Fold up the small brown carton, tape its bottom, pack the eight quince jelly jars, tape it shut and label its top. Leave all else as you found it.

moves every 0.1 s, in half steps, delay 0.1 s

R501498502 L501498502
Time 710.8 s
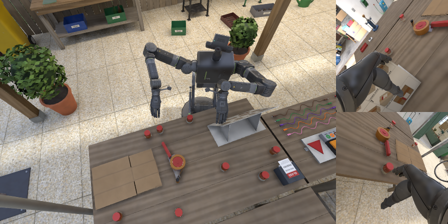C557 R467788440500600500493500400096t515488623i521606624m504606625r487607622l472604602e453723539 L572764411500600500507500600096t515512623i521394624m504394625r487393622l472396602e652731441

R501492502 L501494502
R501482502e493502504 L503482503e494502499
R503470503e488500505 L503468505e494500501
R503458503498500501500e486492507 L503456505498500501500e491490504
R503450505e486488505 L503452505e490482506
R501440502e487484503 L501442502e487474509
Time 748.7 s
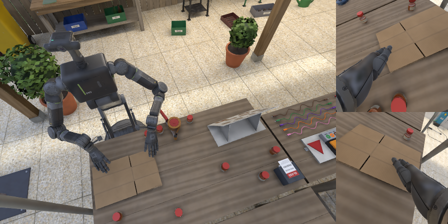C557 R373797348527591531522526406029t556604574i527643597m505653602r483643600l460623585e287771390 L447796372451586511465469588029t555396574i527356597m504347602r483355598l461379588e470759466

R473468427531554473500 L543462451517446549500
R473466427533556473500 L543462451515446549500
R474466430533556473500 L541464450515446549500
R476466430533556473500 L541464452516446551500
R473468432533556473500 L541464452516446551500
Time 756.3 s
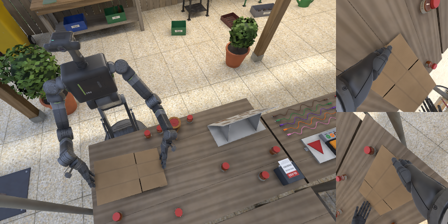C557 R382772315589546506463579451031t556604574i527643597m504656596r482649592l460623585e307766381 L460793339415523452461412526030t555396574i527356597m505346600r483354595l461379588e459761442

R516502510m500492511r500489513 L478502499
R518506511m500491511r500488514 L474500498m498509510r497508509
R522510512r500486515
R524512510m499491511r500484517 L476502496
R526510512r500483517 Lm498511512r497510511
R526508512m499490512r500482518 Lr497511512
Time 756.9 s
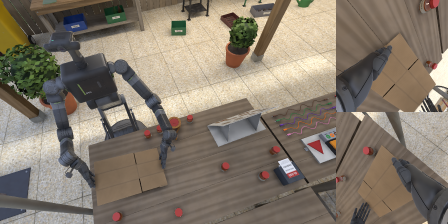C557 R382775314588547506461578451031t556604574i527643597m504657597r482649592l460623585e307767382 L460793339416524452460412526031t555396574i527356597m504344599r482353595l461379588e459761442

Rm500487514r500481519 Lm498512512
Rm500487515r500481519 Lm498511512
Rm499486515r500480519 Lm498512512r498512512
Rm499486515r500479519
Rm499484516r500480519
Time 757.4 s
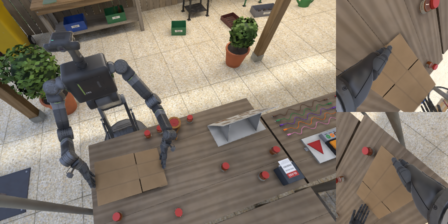C557 R382775314588548505460577450031t556604574i527643597m505656599r482647594l460623585e307767382 L460793339416525452459412525030t555396574i527356597m504345600r482353596l461379588e459761442

R527502515r500479519 L472500497m498513513
R529506515 L468500496
R523512514m499489510 L470500495r498512511
R528516513m499490509
R530518513r500485512
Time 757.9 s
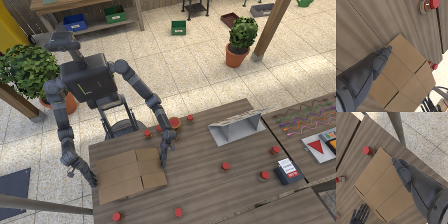C557 R383776315588548505460577450028t556604574i527643597m505650605r483642601l460623585e308767382 L460793339416525452459412526030t555396574i527356597m504346601r482354596l461379588e459761442

R531516516m499491508r499486512e502506509
R531514516m498491508r499486512e498506508 L472502495m498513513
Rm498491509r499486513 Lr497514513
Rm498491509
Rr498485514
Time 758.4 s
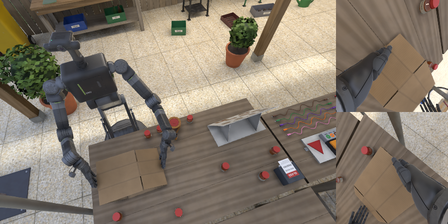C557 R383778315587549504459576450030t556604574i527643597m505654602r483645597l460623585e307767382 L460793339416525452459412525030t555396574i527356597m504346601r482354596l461379588e459761442

hold
R526504512m498489511 Lr497514513
R528488513
R529468515 Lr497515514
R533442516m498489511r498484514 L468498494495504519500m498513512
R535428517 L461496492494504523500l500501500
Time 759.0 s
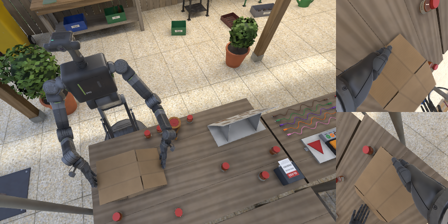C557 R385773315587548505460577450029t556604574i527643597m504652603r483644599l460623585e308765380 L460793339416525452459412525030t555396574i527356597m504346602r482355597l461379588e459761442

R547422520r498486512e519470472 L448494487491504535500m498513511
R560432525r498487510e520466470 L440492485487504546500r499513512
R579460530r498490508e523470475 L442492486482504555500l499496495
R592498535e526480486 L449496488481504561500m499510510
R593524531m499504497r497498502e517484488 L479500493482502557500m500505505r500510508
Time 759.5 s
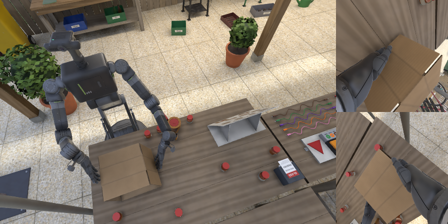C557 R398758320588546507463578450025t556604574i527643597m503644611r482634607l460623585e314757373 L451791337412500452482407533025t555396574i527356597m503356610r480364606l461381590e453764439

R584528529m501508492r499497503e518484492 L503498503484502548500m500503503r501505504
R569534527r500499502e526496502 L510498509490500533500m501503503r501502502
R558532524m501505494r501499501 L504494507493500519500m501493494r502500500
R541530516r501500500 L501498504m502491492r502498498
R528522511r502501499 L500496502m501492492r502498498
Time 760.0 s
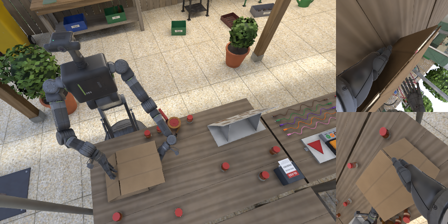C557 R416765326590543508466581451029t556604574i527643597m504653603r482635608l460623585e320755373 L452791337417470454509409541026t555396574i527356597m503354609r481363606l461379588e451761434

R515516506r500501499 Lm501495494r502501501
Rr498501499 Lt500500501r501500500
Rr497502498 Lm500498498r501500500
Rr496503497 Lr500499499
Rr495504496 Lr500499499
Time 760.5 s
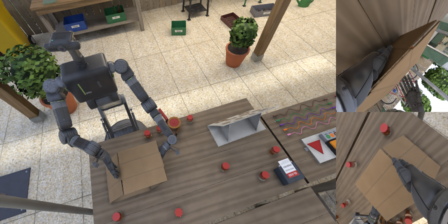C557 R419767326589544507465580451029t556604574i527643597m504653602r485640603l460623585e322755373 L452791337417470454510409541030t556396575i527356597m504346602r483358600l461379588e452760433

R492502500r494504495 Lt501500500r500499498
R476490496r494504495 Lr500498498
R455474489r495503496 L494496499501500496500t502500499
R434458482 L492494500502500490500t499499499
R421456479r502500501 L489488502506500483500t501500500
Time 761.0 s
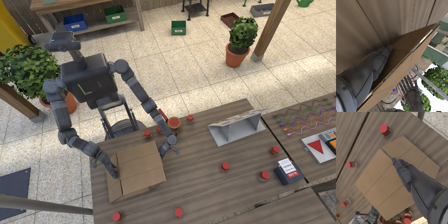C557 R414765325590543508466581451030t556604574i527643597m504654601r479646595l460623585e317755372 L452791337416470454509409541030t557397574i527356597m504347602r483355598l461379588e451761434

R414462475r503499502 L488480499508500475500t498500500
R409474476498500500500e432496492 L484474498508498469500t498500500
R406490479493500496500e421506501 L479472501502496467500t496499500
R418520492478498490500 L474474506490490467500t493497500
R439554512459498484500 L465474510477484461500t499499500
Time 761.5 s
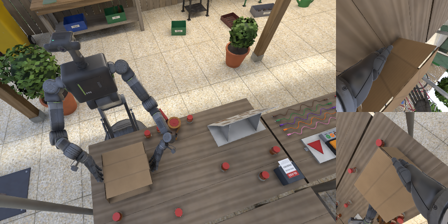C557 R393759319591541506468580449030t556604574i527643597m504654601r482645597l460623585e299757373 L448787336413492451487408537030t556396574i527356597m504347602r483355598l461379588e452767443

R462578530445498480500 L457478514467482459500t498499500
R473586537438498477500 L454482520458482455500t501500500
R479584534438498477500 L457494523452484451500t502501500
R487578528441500479500 L461510525449488448500
R492566523447502483500 L467518525452492453500l500501500
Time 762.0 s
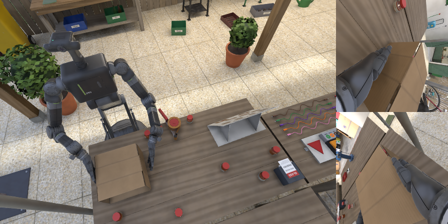C557 R384777325597524493481551416030t556604574i527644597m504654601r482645597l460623585e282774398 L438784340421507439449437559029t555396574i527356597m504347602r483355598l461379588e443779462

R496556517454502485500 L472522522457494458500
R497544514466500488500 L479518518465494467500
R498534510475500492500 L483514512474496473500l499496495
R498520508483502494500 L490508508483498484500
hold
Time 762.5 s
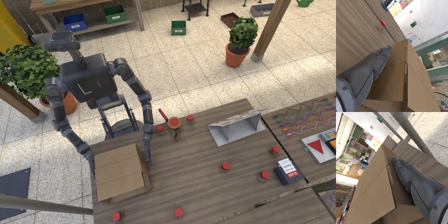C557 R383789328598511487485523404030t556604574i527644597m504654601r482645597l460623585e283781412 L433789344427511433432476570030t555396574i527356597m504347602r483355598l461381590e437782471

L500502502498500500500
L500498500
hold
hold
R500500500
hold
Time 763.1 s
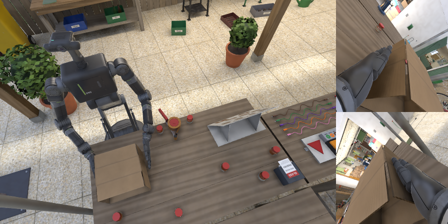C557 R383789329599510486484522404030t556604574i527644597m504654601r482645597l460623585e284781413 L433789344427510432432478570030t555396574i527356597m504347602r483355598l461380588e437782471

L500500500
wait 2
L500498500
hold
R502498500 L498498500
R503498503 L490498498
R505498505 L479498495
R506498510 L468498494500502500500
R508498510500502500500 L465498493
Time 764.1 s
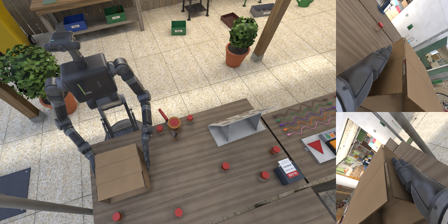C557 R384789330599510486484522404030t556604574i527644597m504654601r482645597l460623585e285782414 L429789343427510433432478570030t555396574i527356597m504347602r483355598l461380588e435783470

R506498510 L468498494500502500500
R504498507 L476498496
R505498505 L484498498500502500500
Rm500499502r501499501 Lt499500500i500501501l499499498
Ri500498502m500498502l500500499 Li500501501l499499497
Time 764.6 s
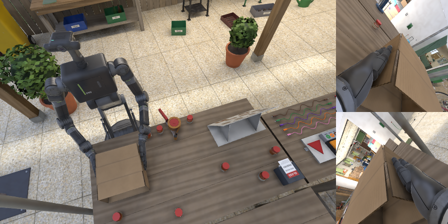C557 R384789330598510484482522404031t556604574i527645595m504655600r482646596l460623585e286783416 L425789343427511433432479570030t555396574i527356596m504346601r483355597l460378587e432784470

Rr501498502 Lt499500501i500501500m500501501
Rm501497502l499500500 Ll500499497
R507484504502498500500i499498503m501498503l500500501 L492486498501502502500t499500501l500499497
R507462504508498502500r501498503 L492464498505502503500t500500501i500501501m500501502r500501501l500499496
R510434502519498505500t499500501m500497503e486482457 L494436501517504506500t501500500e500496482
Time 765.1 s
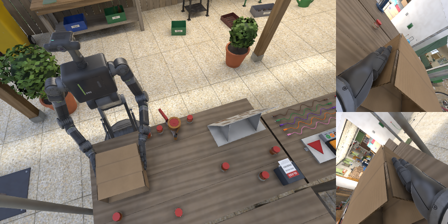C557 R384787330598511484481524405030t556604574i527644596m505655601r482646596l460623585e286783416 L425787343427511433432477570030t554396574i527356596m504345601r482354597l460377585e430784469

R512418503533496508500m500497503l500500499 L498418501533504510500i500501502m501502502l500501498e519488465
R516410502545496511500r500498502 L502410499546502513500t501501500m501502502r500502502l500499498e533480442
R518412500552494515500t501499501l500500499 L505414495551500517500t502501501i501502502r500503503l500498499e540472421
R521418497556494516500l500500501 L508420494555500518500t501501501i501502502m501503503e546460406
R521426497555492518500t502499500i500498502m501497503l500500501 L508426494555502518500l500500501
